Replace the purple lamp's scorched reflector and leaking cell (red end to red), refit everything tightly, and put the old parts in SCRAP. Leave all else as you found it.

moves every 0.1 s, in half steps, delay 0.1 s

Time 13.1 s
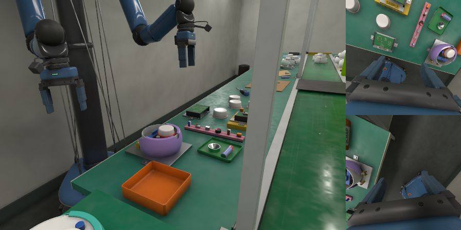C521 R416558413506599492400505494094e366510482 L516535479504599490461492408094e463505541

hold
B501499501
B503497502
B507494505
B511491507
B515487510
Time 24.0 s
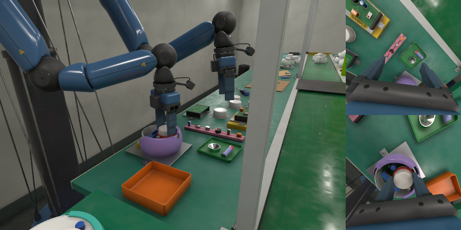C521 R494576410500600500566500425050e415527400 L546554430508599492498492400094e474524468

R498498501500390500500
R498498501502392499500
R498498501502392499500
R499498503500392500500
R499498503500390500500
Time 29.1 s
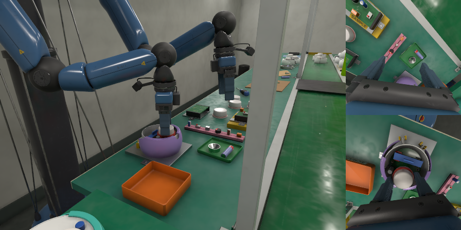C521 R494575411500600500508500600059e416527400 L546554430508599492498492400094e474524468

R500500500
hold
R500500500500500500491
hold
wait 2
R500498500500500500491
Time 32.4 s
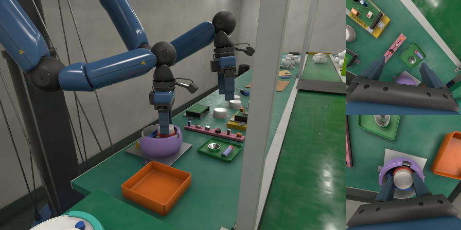C521 R494575410500600499488499401050e415527400 L546554430508599492502492400094e474524468

R491466493507502495500 L474506489488438503500
R471468482511504489500 L471506488484428504460
R453476472515508483500 L469506487483424507470
R437488464519514479500 L468506485484424509500
R428494457523518477500 L468506485484424509500
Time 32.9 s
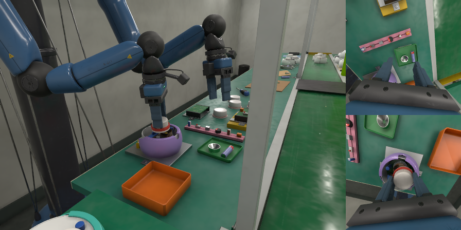C521 R488567407509599507484508402050e406530397 L539556428511598486556482419054e467527471

R424498454526522478500 L469506487482424510500
R424498454526526480500 L469506487481424510500
R424496454530532483500 L469508487481424512500
R425496456533538486500 L469508489482424514500
R431500460535540490500 L471508488480424515500
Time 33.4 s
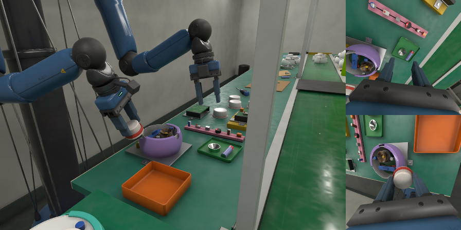C521 R468566394532591527467537413050e374534396 L530558424515597478596481480047e458531474

R441506464536538493500 L470508486478426516500
R462510477529530496500 L470508486479426517500
R480512489517520499500 L470506486477426518500
R491508495 L470506486478426520500
R497504499503502501500 L469508487476426521500
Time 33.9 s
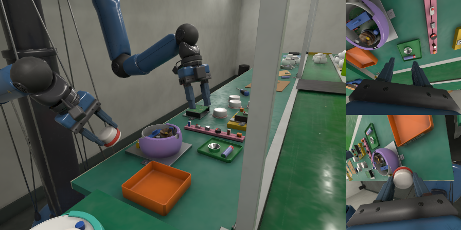C521 R454568387547579538447560440050e360532407 L522560420518594471586499550047e449533478

L469508487476428521500
L469506487477428523500
L470506486475428523500
L470508486473430524500
L469508487474432526500
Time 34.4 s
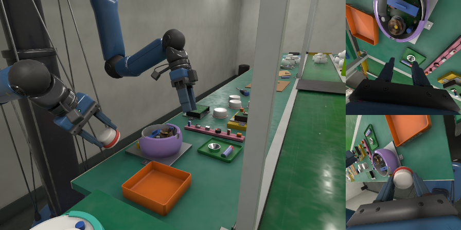C521 R454568387547579539446561442050e360532408 L514562416522591464532528590047e440534483

L469506487473432529500
L469506489473432529500
L471506488473432529500
L470506486473434529500
L469506487472434531500
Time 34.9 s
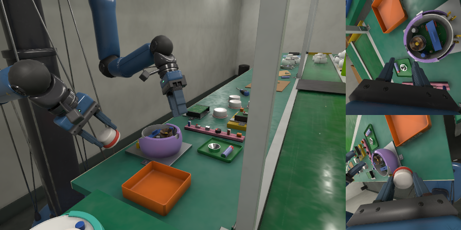C521 R454568387547579539446561442050e360532408 L505564413525587457464550579047e433534489

L469506487472436531500
L470506486472436531500
L474510489471436534500
L479512491470436537500
L486516493469434539500
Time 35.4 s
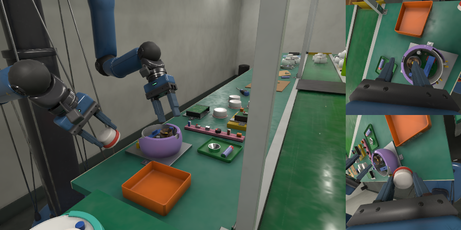C521 R454568387547579539446561442050e360532408 L497566409528582450415545527047e427534496

L494520496468432542500
L497522499468436542500
L500524500472444536500
L500524500480460526500
L500524500489476515500
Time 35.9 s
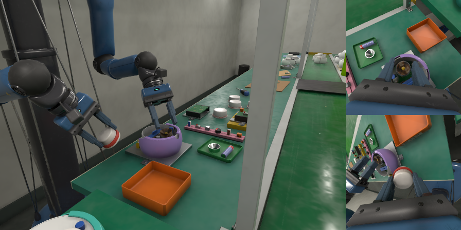C521 R454568387547579539446561442050e360532408 L495571408530577444408509462047e424533500

L500518500494490507500
L500512500
L500506500500500500500
hold
hold
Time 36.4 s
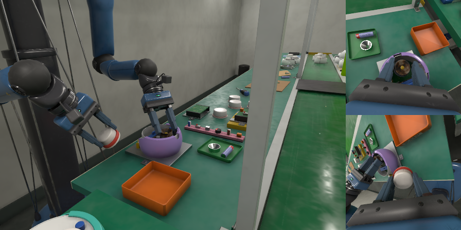C521 R454568387547579539446561442050e360532408 L495576408531577443412500452047e423533500

L500498500500500500497
hold
L500500500
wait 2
L500500500500500500497
hold
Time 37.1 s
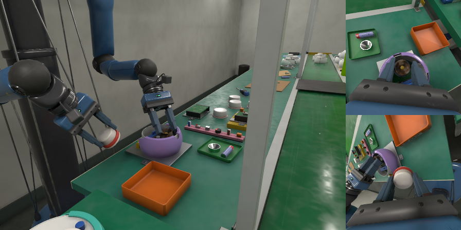C521 R454568387547579539446561442050e360532408 L495576408531577443412500452044e423533500

L500498500500500500497
hold
L500500500
L500498500500500500497
L500492500
L499482498
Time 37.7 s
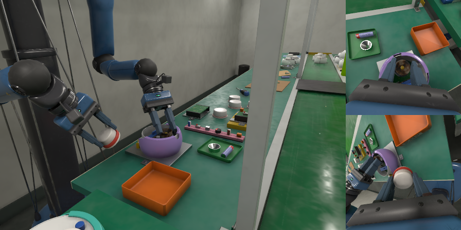C521 R454568387547579539446561442050e360532408 L495576408531577443412500452039e423533500

L499468487500504500500
L500462470502510499500
L499476442501514497500
L499496416503518497500
L500508398503520497500
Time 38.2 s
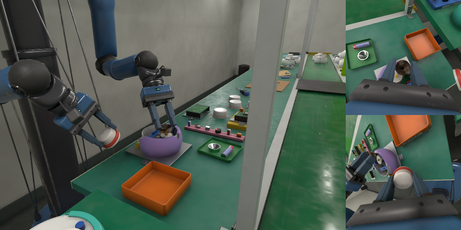C521 R454568387547579539446561442050e360532408 L495569399527577442409501459039e428534496

L500514392501520497500
L497518390499518498500
L499520394499514498500
L498528408498510501500
L499536426498508505500
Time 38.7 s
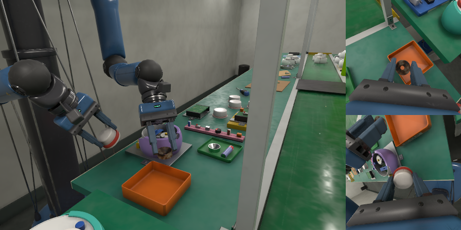C521 R454568386547579539446561442050e360532408 L495574369519577439403504475039e442534476

L498536455498504505500
L499528481498500505500
L500516496
L501506502
hold
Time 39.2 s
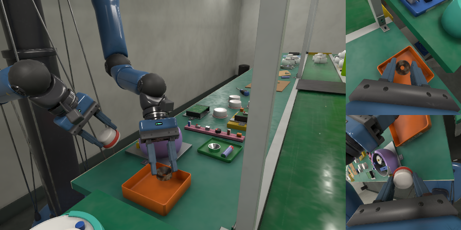C521 R454568387547579539446561442050e360532408 L495581361515577437403500477039e447531467

hold
L500512500
L500528500
L500540500
L500544500
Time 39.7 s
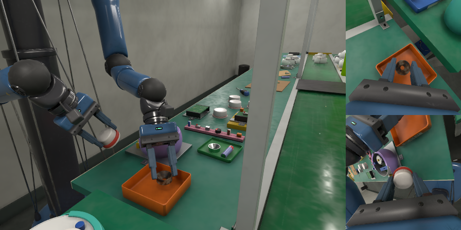C521 R454568386547579539446561442050e360532408 L495585361515577437403500477039e447531467

L501534502
L501518502
L500506500
hold
hold
hold
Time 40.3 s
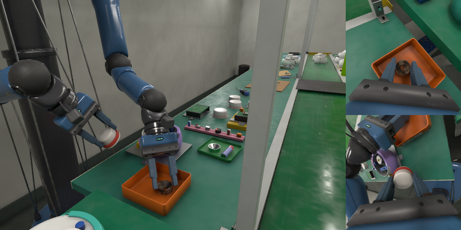C521 R454568387547579539446561442050e360532408 L495592361515577437403500477039e447531466

L500500500500500500510
hold
hold
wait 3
L500492500
L500482500
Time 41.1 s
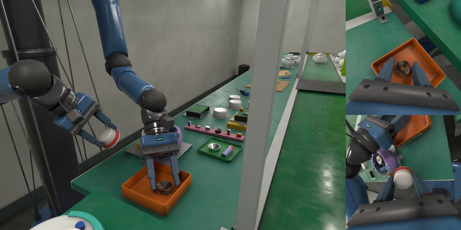C521 R454568387547579539446561442050e360532408 L495592361515577437403500477049e447531466

L500474500
L500468500
L498472501
L498486501
hold
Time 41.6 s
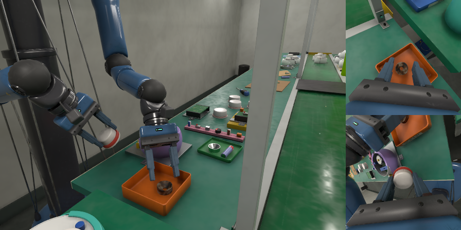C521 R454568387547579539446561442050e360532408 L495585361515577437403500477049e447531467

hold
L499490509502504499497
L496480521502510499500
L491472545504518498500
L486466569504526500497
